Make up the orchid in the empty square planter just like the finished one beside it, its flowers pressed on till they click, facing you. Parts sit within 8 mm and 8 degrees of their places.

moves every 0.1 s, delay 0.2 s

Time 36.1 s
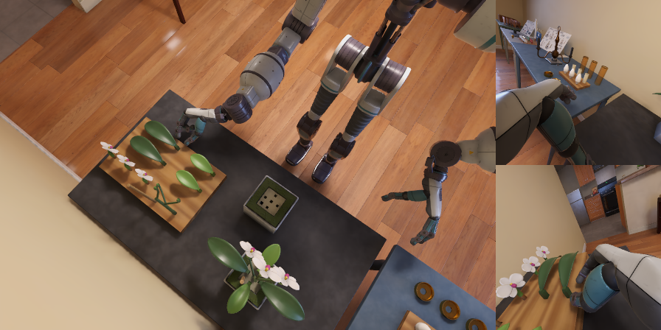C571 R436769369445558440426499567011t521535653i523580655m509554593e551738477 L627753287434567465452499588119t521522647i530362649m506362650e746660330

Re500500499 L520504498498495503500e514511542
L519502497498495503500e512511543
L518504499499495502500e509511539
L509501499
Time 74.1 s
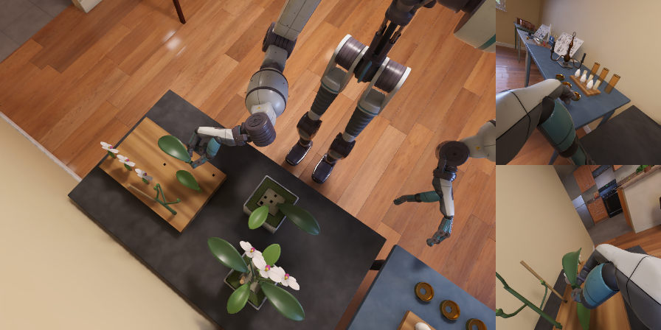C571 R457735332439548437428498569000t522543653i525568654m508555578e532739454 L639754285434562456444500583119t521522647i530362649m506362650e753665352

R549500479e505501481
R548499479500501500500e511502479
R549501480e522504477
R550501479500501500500e527504477
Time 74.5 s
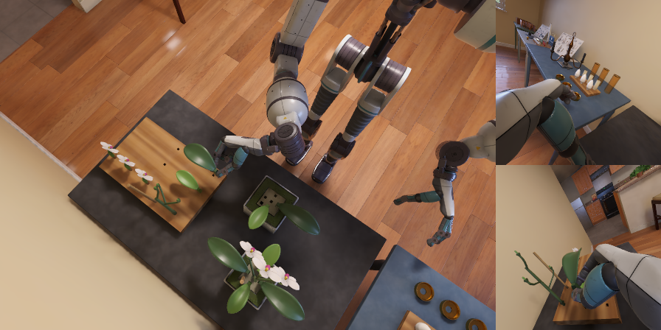C571 R478734323438548438429498570000t522543653i525568654m508555578e538740445 L638754285434562456444500583119t521522647i530362649m506362650e753665352

R550500479e528502476
R549500480501501500500e528501477
R546502482501501500500e527500478
R540504483e524499482
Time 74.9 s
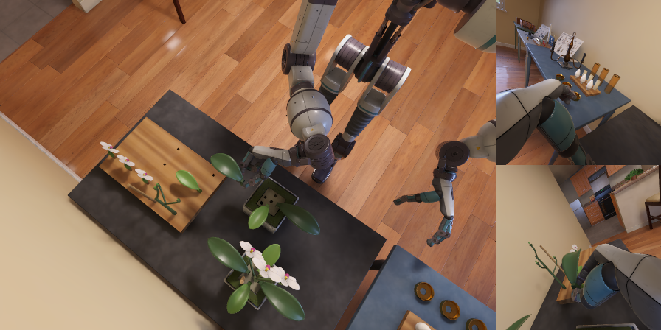C571 R500734314437548439430497571000t522543653i525568654m508555578e550741435 L639754285434562456444500583119t521522647i530362649m506362650e753665352

R532509486500500500500e519499487
R519514492e511500494
R507516497e505500500
R500511500e501500502
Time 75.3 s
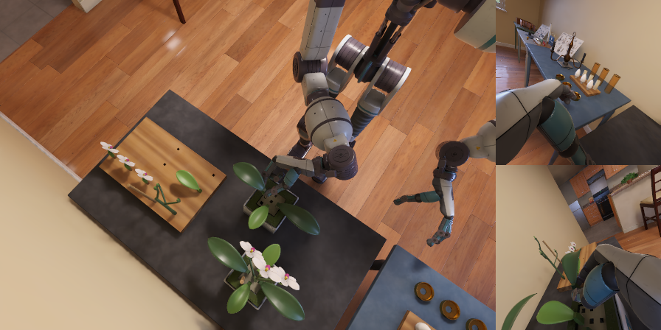C571 R514737309436548440431497572000t522543653i525568654m508555578e558741429 L639754285434562456444500583119t521522647i530362649m506362650e753665352

R499504501t503515495i502487495
hold
hold
hold
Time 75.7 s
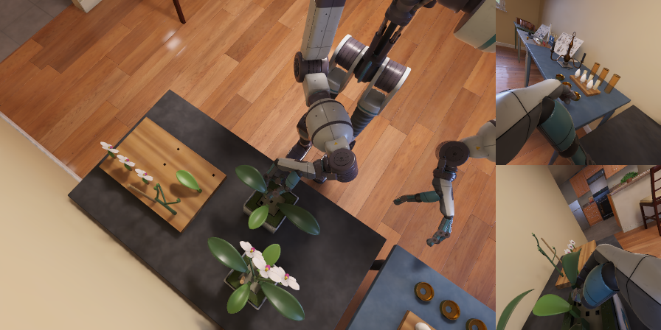C571 R514740309436548440430497572000t522544653i525569655m508555578e559741430 L638754285434562456444500583119t521522647i530362649m506362650e753665352

R500502500499499499500
R500503500497498498500
R500503501497498497500
R500503501498498498500
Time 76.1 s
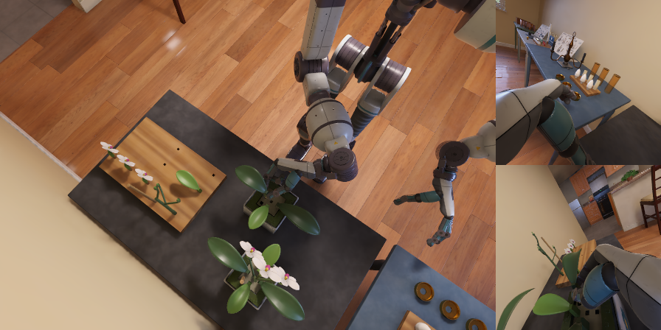C571 R514741308438547438429500571000t522544653i525569655m508555578e559741431 L638754285434562456444500583119t521522647i530362649m506362650e753665352

R500504500498498499500
R499505499
R499505500
R500505500
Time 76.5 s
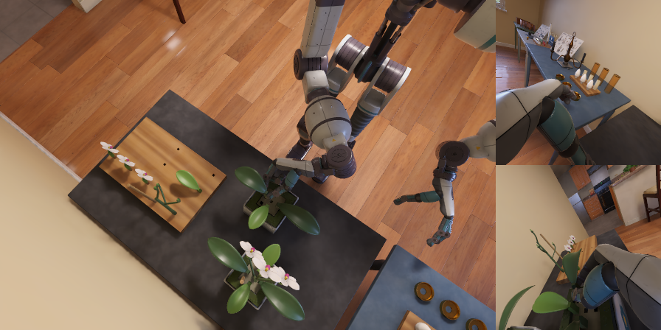C571 R514743308440547435428503569000t522544653i525569655m508555578e558742433 L639754285434562456444500583119t521522647i530362649m506362650e753665352

R501506500
R501506500
R500506500
R500505500
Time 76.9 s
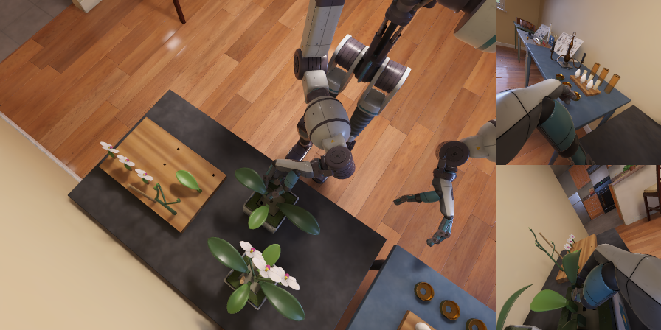C571 R514745309440547435428503569000t522544653i525569655m508555578e559742434 L639754285434562456444500583119t521522647i530362649m506362650e753665352

R500505500
R500505500
R500505500
R500506501
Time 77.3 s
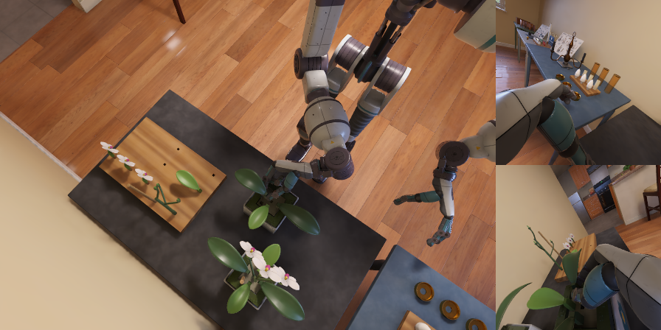C571 R514747309440547435428503569000t522544653i525569655m508555578e559742434 L638754285434562456444500583119t521522647i530362649m506362650e753665352

R500506501e497500500
R500506500
R500505500
R500505500
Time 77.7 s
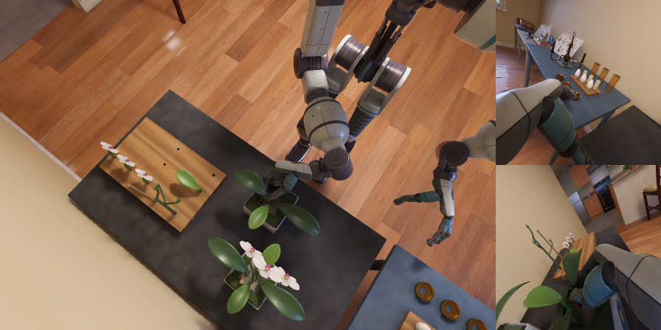C571 R514750309440547435428503569000t522544653i525569655m508555578e558742435 L639754285434562456444500583119t521522647i530362649m506362650e753665352

hold
hold
hold
R500501500 Lt500499501i499501501m500509501
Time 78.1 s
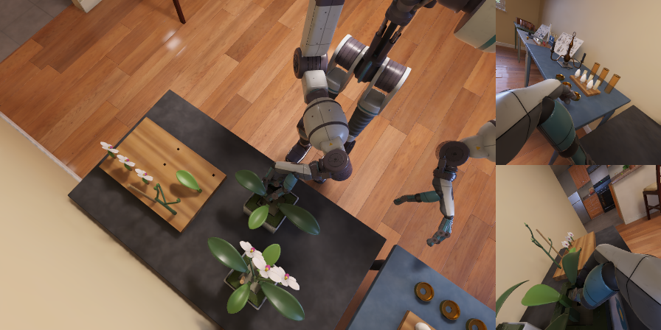C571 R514751309440547435427503569000t522544653i525569654m508555578e558742435 L639754285434562456444500583119t521522647i530362649m506362650e753665352

Lt500497502i496504502m500538497
Lt500493504i493507503m501572471
Lt500492504i493507503m502566454
Lm502537451
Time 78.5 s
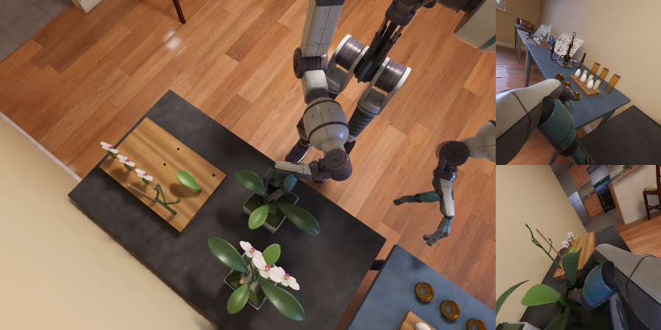C571 R514751309440547435427503569000t522544653i525569654m508555578e558742435 L639754285434562456444500583112t521519649i526366651m506408643e753665352

Lt500497501m501512473
Lm501503491
Lm500501496
Rt502511497i501490497 L498499500t500494502i500502501
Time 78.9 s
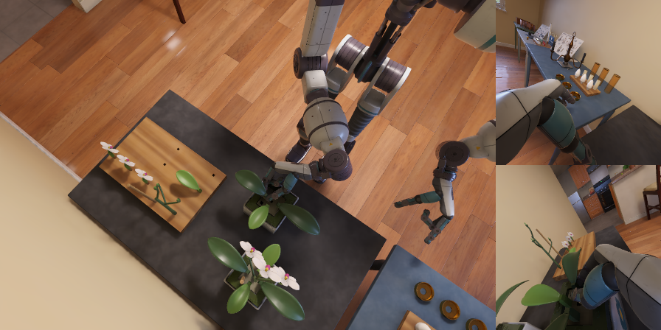C571 R514751309440547435427503569000t522544653i525569654m508555578e558742435 L639754285434562456444500583085t521513652i521370653m508445596e753665352

Rt501504499i501496499 L489494501501501499500t500491502i500505502e500506505
Rt500499500i500501500 L479489503502503498500t500488501i500508502e496515511
L469484504502504496500t500489500i500510501e494526519
Rt500499500i500501500 L462481504502505495500t500491499i500510500e490534520
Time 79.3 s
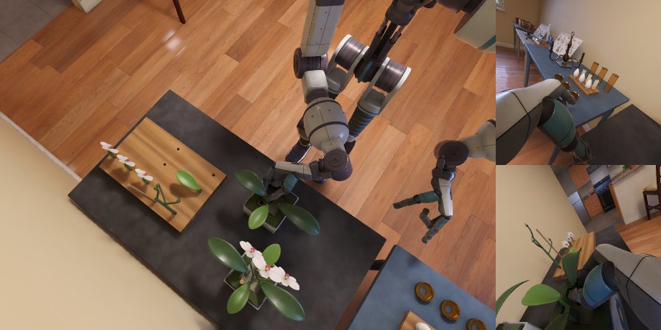C571 R514751309440547435428503569000t522543653i525570655m508555578e558742435 L634752286435563458446499584073t521504654i522376654m508445593e753669355

L457478505502507495500t500491500i500509500e485529500
R501500501t500497500i499503500 L454477505503508495500t500491500i500509500e481522478
R507495507t500493500i498510500m500499503 L452476504503508494500t500490500i500510500e477522468
R513489516t500492500i498512499m500499505 L451477505503508493500t500490500i500511500e472528469
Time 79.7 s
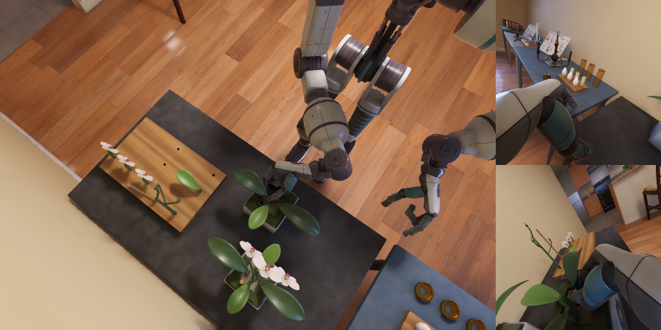C571 R515751309440547435428503569004t522540653i524572655m508555578e558742435 L613742288437570468455501589052t521490653i522391655m508445593e746682355

R514486526501499499500t500496500i499507500m500497507 L452480506502508493500t500491500i500511500e467532472
R510485533501497500500t499500500m500500508 L453481507502508494500t500491500i500510500e462534475
R496492540501496500500 L451483507502509493500t500491500i500510500e457536476
R480502544502495499500m500500504 L449486506502509492500t500491500i501511500e450538476
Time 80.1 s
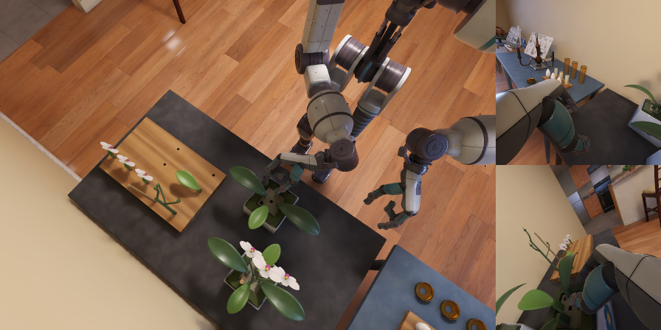C571 R520745319442548434426503567012t522534653i523582655m509553586e560742445 L595735291441577476464502593035t521480653i522403655m508445593e732696343

R471505546502494499500m500500503 L447488505502509492500t500491500i501511500e444537477
R471506546502493499500m500500503 L446491506502509492500t500491500i500505500e440534478
R472505547502493499500e467485560 L446494507501509492500t500497500i500505500e438530479
R472504547502493499500m500501502e466481559 L447496507501509492500t500496500i500504500e437525480
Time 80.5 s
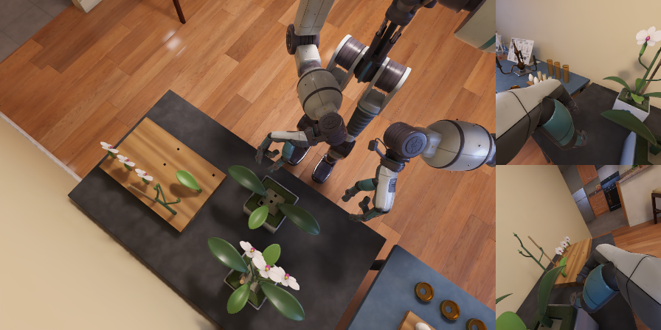C571 R510747338449551431420502560012t521535653i523582655m509554591e549740469 L573730294448584486478503597018t521469654i523415655m508445593e707712333

R471504546502493500500e465475559 L447497506501510492500t500498499i500504499m500500499e437520481
R471504546502493500500e464470558 L447498506500510492500t500499500i500501500e437515482
R472505546503493499500e463464557 L447499507500509492500t500498500i500502500e437511483
R472505546503493499500e462458556 L447499507500509492500t500493499i501507499m500500498e437507485
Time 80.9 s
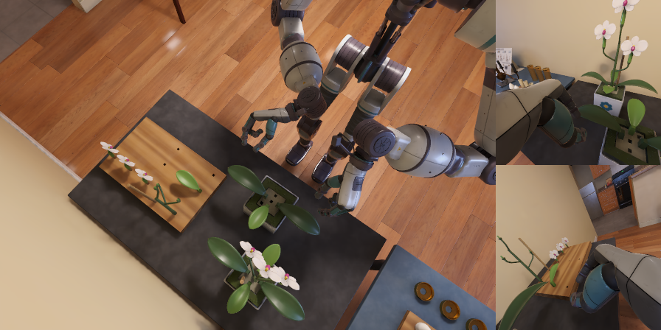C571 R498749358457554428414501552012t521535653i523582655m509554593e534729495 L550729297457590493492504600013t522466653i523419654m508445593e679721325

R471504546503493500500e461452553 L446498507499509492500t500499500i500501500m500500501e438502486
R472505547503493500500e461446550 L446500507499509492500i500498500e440499488
R472505546503493499500e461441546 L447499507499509492500e441496489
R472505546503493499500e461436540 L447499507499509492500t500502500e443493491
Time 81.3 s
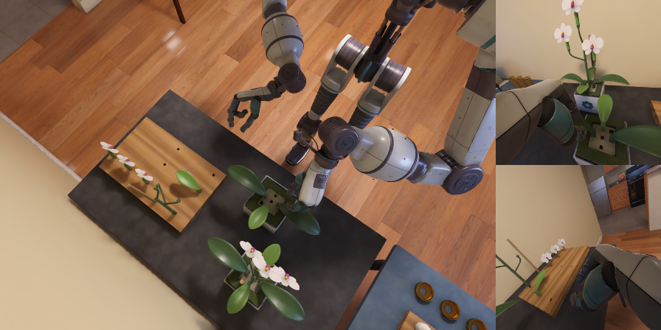C571 R486751378466558426409500542012t521535653i523581655m509554593e517708518 L527729300469595497506505600010t521463653i523421655m508445593e652723318

R472505546503494500500e462434533 L447499507498509492500e444491493
R473505545503495500500e465434526 L446499508498510492500e445488495
R476505540502495500500e481446523 L447500509498509493500e447486495
R479503533501496500500e501462523 L447499508497509494500e449479491
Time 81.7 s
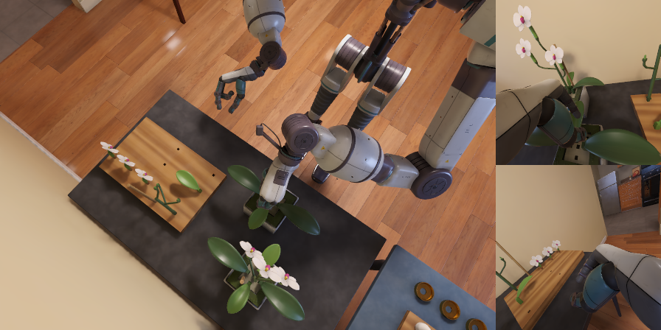C571 R475753398474561425405500532012t521535653i523581655m509554593e500680533 L504729304481598499521505598012t521465653i523419654m508445593e627719315

R484502527502497500500e513477520 L448503508497509493500e451479494
R488500520e516487517 L448506507497508494500e452481501
R493501512e512496509 L451516508497508494500
R497501504500500501500 L455525507496508494500
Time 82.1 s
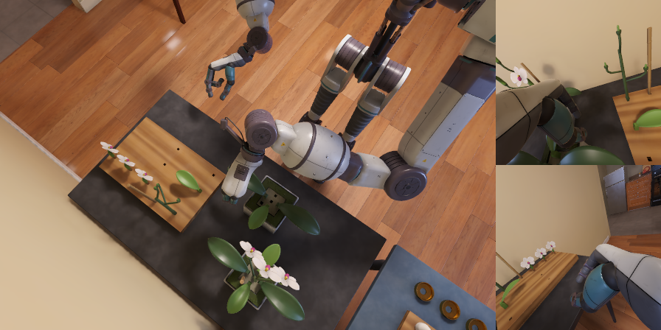C571 R467754410479563425404500527012t521535653i523581655m509554593e502667542 L479731307493600496535506593012t521465653i523419655m508445593e604710313

L466536505496508495500
L478544503497508496500
L491551501497508496500e498503508
L497551501496507496500e502505507
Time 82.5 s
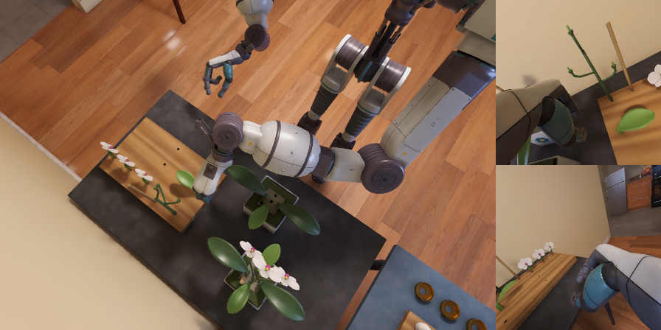C571 R467754411478563425404499527012t521535653i523581655m509554593e504667542 L466744309501600491546507589012t521465653i523419655m508445593e592707318

L498546502497506497500e501505508
L496541505498505498500e498506510
L491526506498503499500e493502510
L488515509e489500510
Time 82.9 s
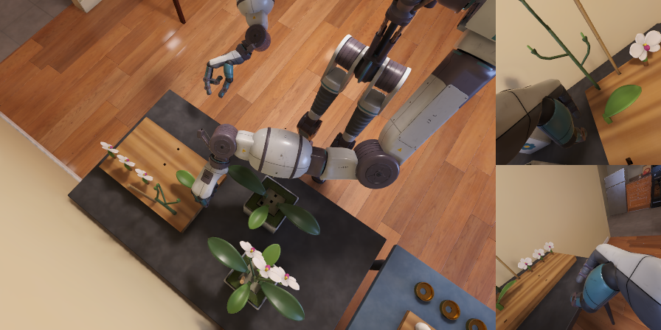C571 R467754411478562425404499527012t521535653i523581655m509554593e504667542 L465764310506599486554508584012t521465653i523419655m508445593e590709322

L491506507e492500507
hold
hold
hold
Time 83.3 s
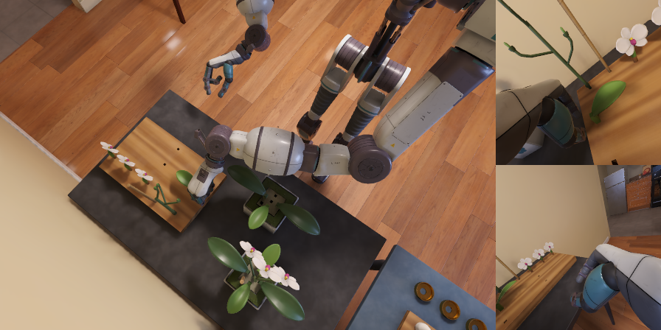C571 R467754411478562425404499527012t521535653i523581655m509554593e504667542 L461767312507599485555509583012t521465653i523419655m508445593e587708325

L496504504500501500500e495495497
L490507508e488488495
L487507509500501500500e484485495
L488507508e485485497
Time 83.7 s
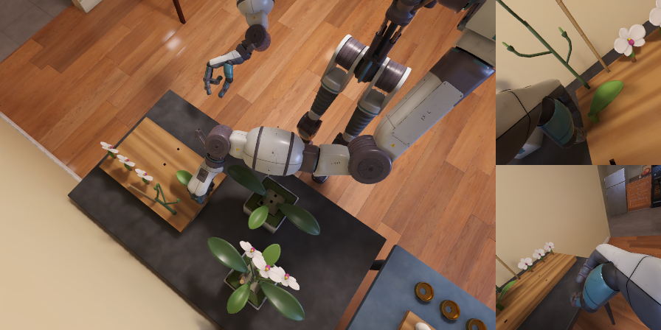C571 R467754411478563425404499527012t521535653i523581655m509554593e504667542 L459769314507599485556509583012t521465653i523419655m508445593e584706324

L490506507501500500500e487488499
L492503506e489491500
hold
L499500500
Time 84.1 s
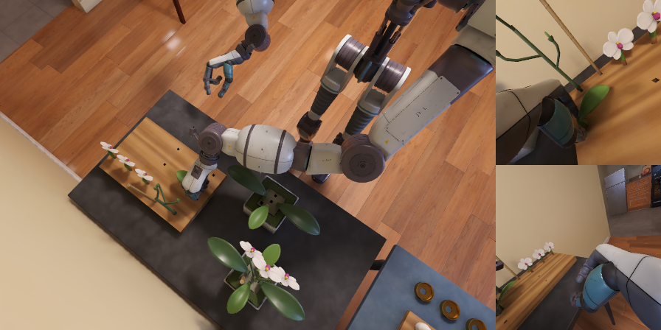C571 R467754411478563425404499527012t521535653i523581655m509554593e504667542 L455771317507599486556508583012t521465653i523419655m508445593e578701323

hold
hold
Lt500498500
Lt500495500i500503500
Lt500495500
